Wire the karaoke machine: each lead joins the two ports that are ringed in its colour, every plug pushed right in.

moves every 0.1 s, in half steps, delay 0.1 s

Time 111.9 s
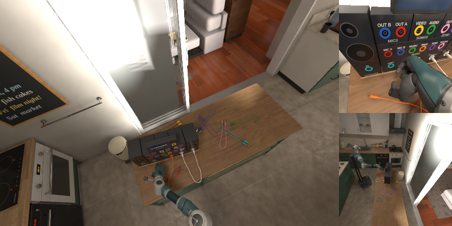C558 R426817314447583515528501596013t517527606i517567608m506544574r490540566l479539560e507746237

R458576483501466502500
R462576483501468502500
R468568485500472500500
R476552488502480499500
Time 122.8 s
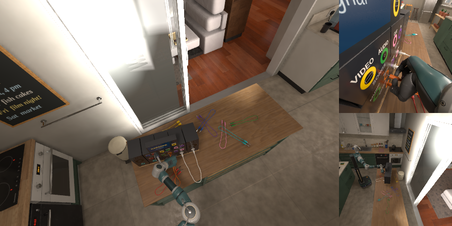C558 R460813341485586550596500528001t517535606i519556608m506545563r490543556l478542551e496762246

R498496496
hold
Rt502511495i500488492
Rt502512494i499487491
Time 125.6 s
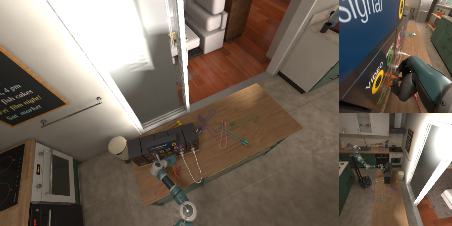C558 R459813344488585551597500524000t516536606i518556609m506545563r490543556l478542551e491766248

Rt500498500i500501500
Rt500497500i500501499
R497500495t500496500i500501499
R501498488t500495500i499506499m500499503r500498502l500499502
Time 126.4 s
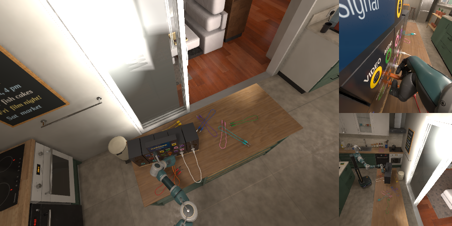C558 R459813342487585550597500525009t517530606i517565608m506543570r490540561l479540555e493764248

Rm500500503r500501503l500500502
Rr500500502
Rr500500502
R501496497l500500501
hold
R501496497l501500501
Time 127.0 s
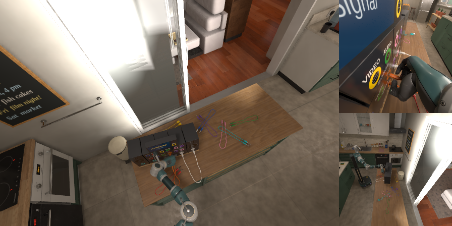C558 R459813342487585550597500525008t517530607i518564608m506543574r490540565l478540558e493764247

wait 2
R500500496t500505500i500495500l500499501
R499502494
Ri501495500
Ri501494500
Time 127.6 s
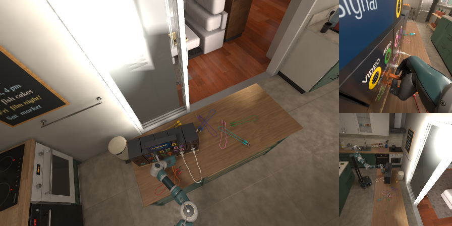C558 R459813342487585550597500525003t517534607i518561608m506543574r490540566l479539560e493764247

Ri500500499
hold
Rt501500498i501496498l500500499
Rt501503497i501492497m500500497r500500497l501500498
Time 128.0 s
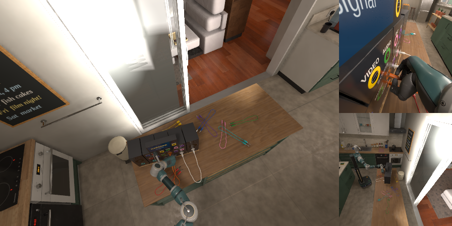C558 R459813342487585550597500525001t517535607i518560608m506543574r490540566l479539560e493764247

Rt501507495i502489495l501500497
R501498497t501514492i503484490m500500497r500500497
Rt503521486i505479484m500500497r500500497l500500497
R501498497i505478484m500500497
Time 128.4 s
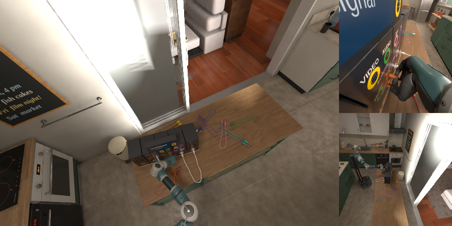C558 R459813342487585550597500524000t518536605i519557608m506543570r490540563l479539557e493764247

R500498500t503522485i505477483m500500497r500500497l501501498
R499498503m500500497r500500497l501501498
R498498505500502500500m500500497l500501498
R496498509500504500500m500500497r499501497l500500498
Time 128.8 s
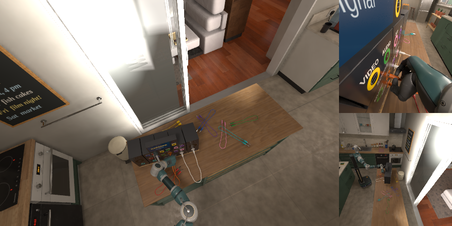C558 R460813342488586550597500524000t517536606i518557608m507543566r491540559l479540554e493764247

R495498512500504500500
R494498514500504500500m500501498l500501499
R494496514
R494496514503502501500m500501499r500502499l500501499
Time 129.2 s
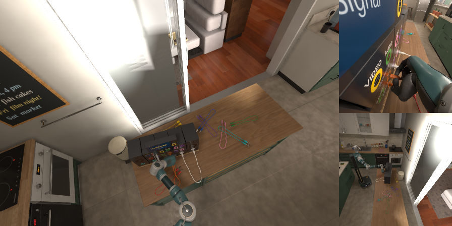C558 R459813343489586550598500521000t515537605i518557608m507544563r490541557l479540552e491766248

hold
hold
R496498509
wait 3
R494496510
R493494508
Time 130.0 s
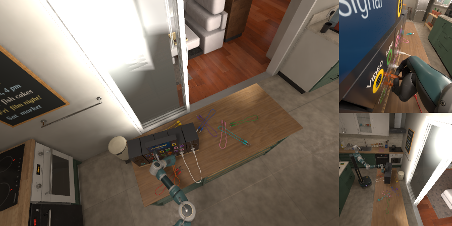C558 R459813343490586551598500520000t514537605i518557608m507545563r490543556l478541551e490767249

R496494509
hold
R497498508
hold
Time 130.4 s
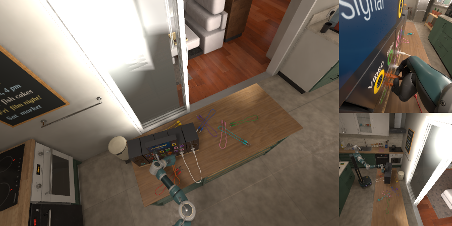C558 R459813344490586551598500521000t514537605i518557608m507545563r490543556l478541551e490767249

R496500504
hold
R494500505
R492500506
R492498506
hold
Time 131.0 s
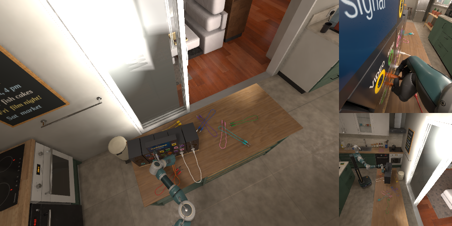C558 R459813344490585551598500520000t515537605i518557608m507545563r490543556l478541551e490767249

R495496507
R496498506
hold
R496498506
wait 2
R497498499500500500500t503511494i503487492
Rt500499500i500499500
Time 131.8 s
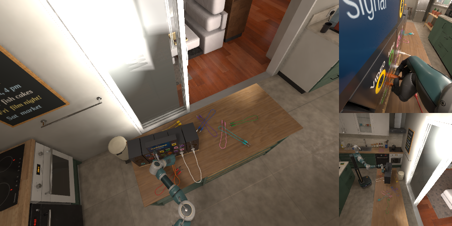C558 R459813344490586551598500520000t515537605i518557608m507545563r490543556l478541551e489767249

Ri500501500
R497496499t500498500i500502500
R498494496t500497500i500502500
R500488491t500497501i500502500
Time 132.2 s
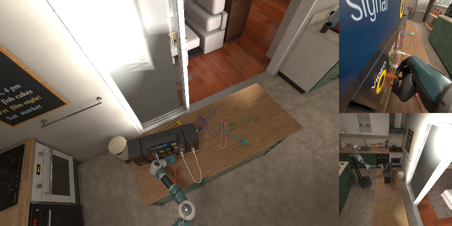C558 R459813345490586551598500520001t514536605i518559609m507545563r490543556l478541551e490767249

R504476478t501492501i499508499m500499504r500499502l500500502
R509466464t502494502i499508499m500498507r500498506l500499503
R513460451t502496501i499505500m500498507r500499505l501498507
R516460443i500501500m500500506r500499503l501499505
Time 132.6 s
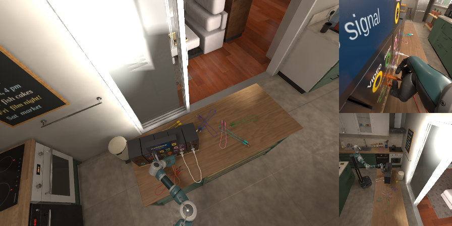C558 R459809341490585551598500520011t515528606i517567608m507543567r490541559l478541553e493764248

R514468448i500499500m500501504r500500502l500499504
R508478462t501500500m500501503r500500502l500500502
R504490480r500500502
Rr500500502
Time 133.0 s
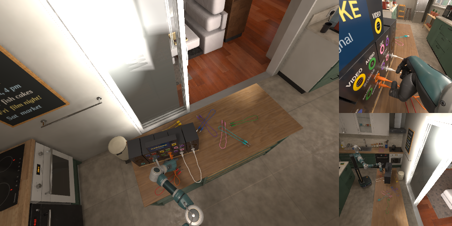C558 R462803331490585551598500520013t517528606i517567608m507543573r490541563l478539558e501755243

Rr500500502
hold
R501494497r500499501
R502466499505496497500
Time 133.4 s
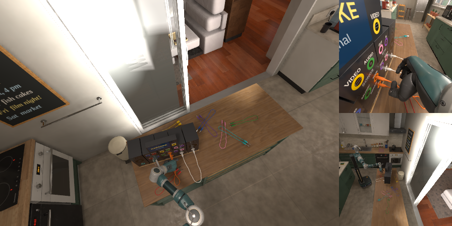C558 R462803331490586551598500520013t517528606i517567608m507544574r490541565l478539559e501755243

R508402503514488488500
R521330501525480478500
R532298488529482474500e537462468
R533328481527488478500e532474470
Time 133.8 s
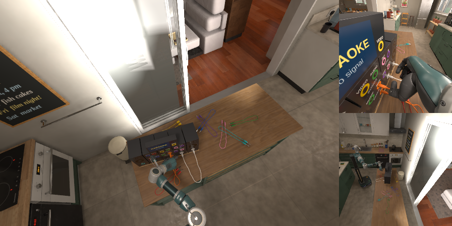C558 R464785332492582557596490527013t517528606i517567608m507544574r490540566l479539559e504750240

R521402485516494487500e520488481
R508466494506498495500e506500495
Re502502499
hold
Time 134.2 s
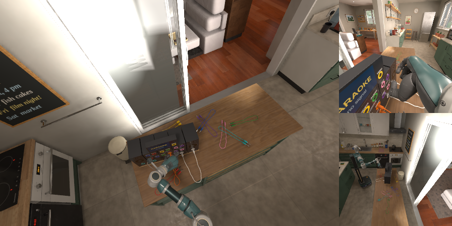C558 R469761330497574567592476531013t517528606i517567608m507544574r490540566l479539559e509747236

hold
hold
hold
R498500496
hold
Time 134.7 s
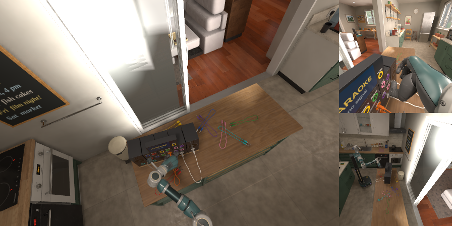C558 R469761330497574567592476531013t517528606i517567608m507544574r490540566l479539559e509747236

hold
hold
B500499499
B501496497
B503492493
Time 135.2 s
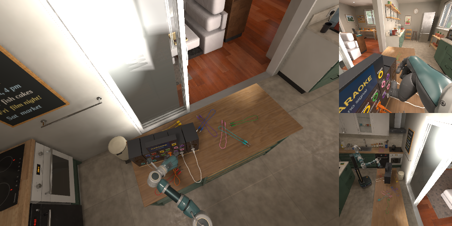C558 R469761330497574567592476531013t517528606i517567608m507544574r490540566l479539559e509747236

B505488488
B507483484
B508479480
B509475477
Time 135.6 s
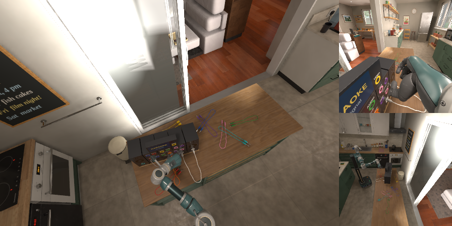C558 R476761334499574567593476528013t517528606i517567608m507544574r490540566l479539559e513747239

B510472474
B512468471
B513465467
B514462464
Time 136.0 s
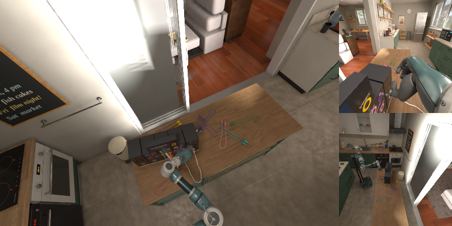C558 R494761342504574567595476521013t517528606i517567608m507544574r490540566l479539559e524747245

B515459461
B516456459
B516454457
B516453456
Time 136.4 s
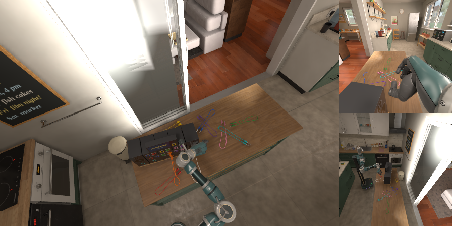C558 R522761352511574566597476510013t517528606i517567608m507544574r490540566l479539559e541747252

B517451455
B517450453
B518449452
B518449452
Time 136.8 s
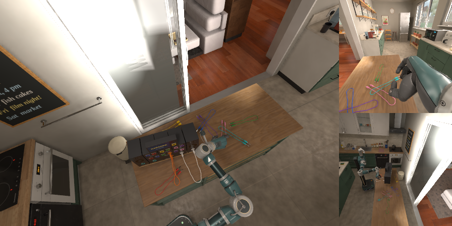C558 R557761359519574564597476498013t517528606i517567608m507544574r490540566l479539559e563747258

R500498496 B518449453
B517449453
B517450454
B517451455
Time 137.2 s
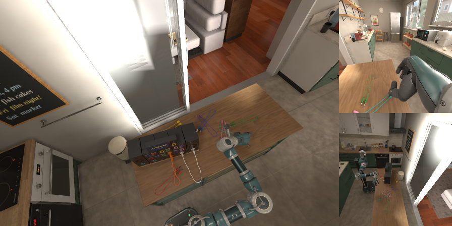C558 R594761363528574561596476485013t517528606i517567608m507544574r490540566l479539559e586747261

B517453456
B516455458
B515458460
B514460463
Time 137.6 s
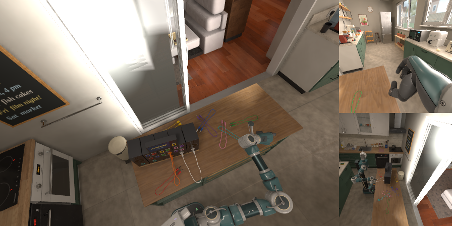C558 R629761361535574557593476473013t517528606i517567608m507544574r490540566l479539559e608747261

B513463465
B513466468
B512469471
B510472474
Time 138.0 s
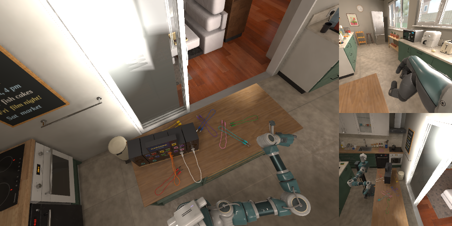C558 R656761356541574553590476463013t517528606i517567608m507544574r490540566l479539559e625747258

B508476478
B507481482
B506485486
B505489489
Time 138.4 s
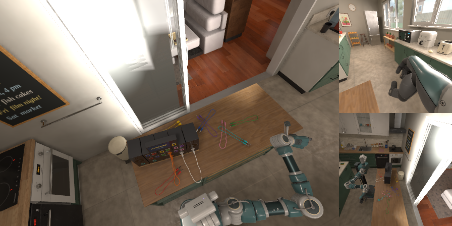C558 R674761351544574550587476458013t517528606i517567608m507544574r490540566l479539559e637747256

B503493493
hold
hold
hold
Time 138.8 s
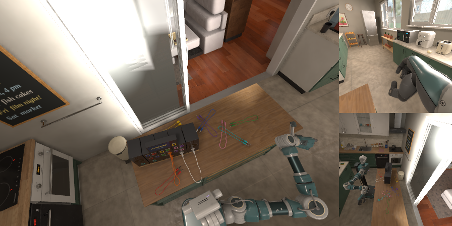C558 R680761350546574549586476456013t517528606i517567608m507544574r490540566l479539559e640747256

hold
hold
hold
hold
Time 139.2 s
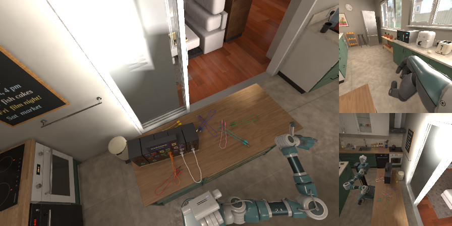C558 R679761350546574549586476456013t517528606i517567608m507544574r490540566l479539559e640747256

hold
hold
R496504502501500502500
R494520510500500504500
R488542524500498509500
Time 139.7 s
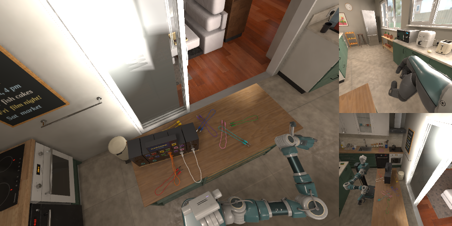C558 R679762350545574549587477456013t517528606i517567608m507544574r490540566l479539559e640747256

R481562539499498512500
R471580553499496516500
R459596565498496519500
R444610575497496521500
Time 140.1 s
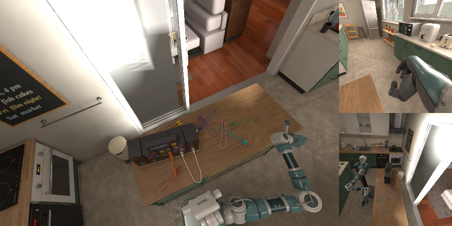C558 R675776359537579550589485458013t517528606i517567608m507544574r490540566l479539559e640752262

R428618583497494521500
R411618590496492520500e473544590
R393616594496490518500e463536595
R376608600497490517500e451530607
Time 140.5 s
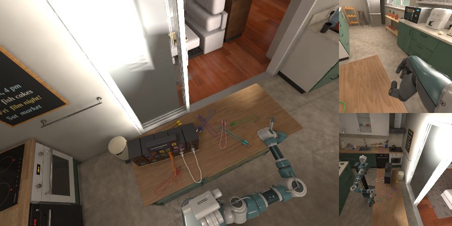C558 R660800376523584549592497461013t517528606i517567608m507544574r490540566l479539559e636763278

R358608601495488516500e439538609
R358586592496488511500e432530601
R354572584496488506500e422524599
R355554577499488503500e419512592
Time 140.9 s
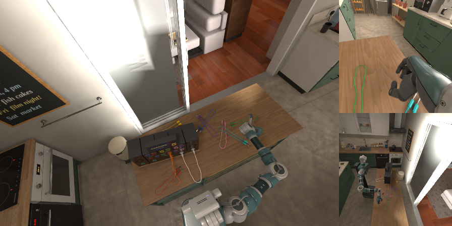C558 R631821397510587547595505469013t517528606i517567608m507544574r490540566l479539559e625770299

R357540572502488499500e413506586
R364526564505488497500e416498574
R374512557506488495500e415494567
R387500548506490495500e421490556
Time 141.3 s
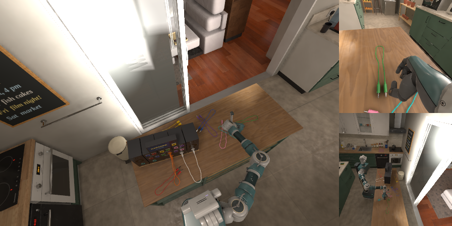C558 R602829412507587549597505477013t517528606i517567608m507544574r490540566l479539559e607771317

R402494540506490495500e427490546
R418490532506492495500e434490538
R435488526506494495500e445492528
R451488518506494495500e459492521
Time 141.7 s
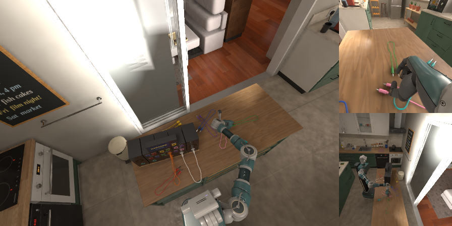C558 R583828421508584553599502483013t517528606i517567608m507544574r490540566l479539559e593769327

R469492509
R484496504
hold
R498498496
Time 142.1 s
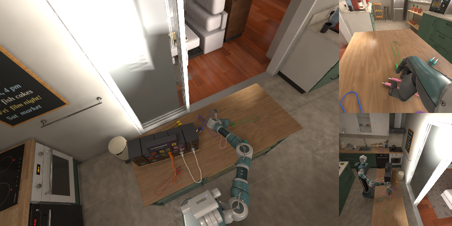C558 R578827423508583555599500485013t517528606i517567608m507544574r490540566l479539559e587767330

hold
Rt500499500
R499504498t499493501i499506500
R499514498502500499500t498487502i499511499
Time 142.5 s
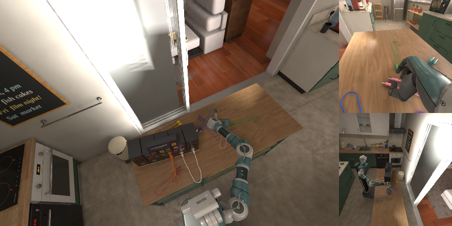C558 R578827423508583555599500485013t517527606i517567608m507544574r490540566l479539559e587767330

R498528496t497484508i498515508
R498536496t498485513i498516516
R498536496t499488514i499512515
R499530498t503493509
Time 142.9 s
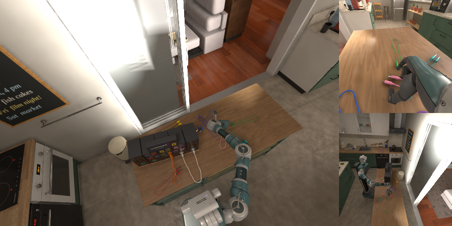C558 R578833423508583555599500485042t514508618i514587621m507544574r490540566l479539559e586770330

R498518496t502498504
R498508496t501499501
Rt499499500
hold
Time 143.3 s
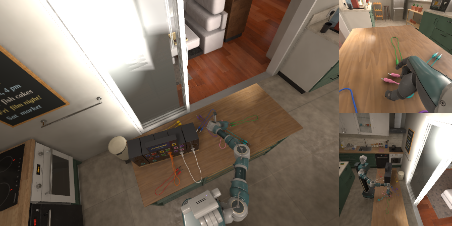C558 R578837423508583555599500485048t516504624i515590625m507544574r490540566l479539559e585772330

Rt499500500
R490498494
R477500485
R464506478
R458512474500498500500
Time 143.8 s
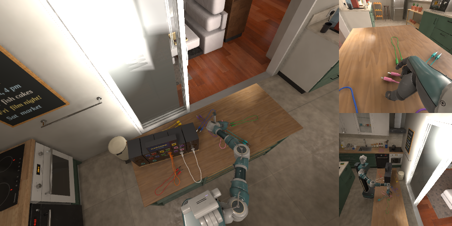C558 R576837422508583556599500485048t515503624i515590625m507544574r490540566l479539559e584772330

R464516478
R480518488
R495514494
hold
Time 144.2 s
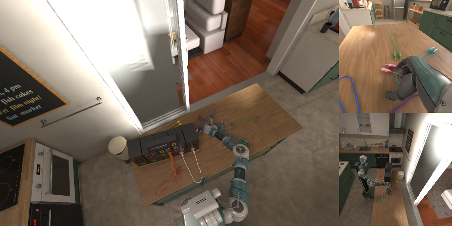C558 R569840418508583556599500486048t515503624i515590625m507544574r490540566l479539559e583774330

hold
hold
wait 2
R499502498
R499506498
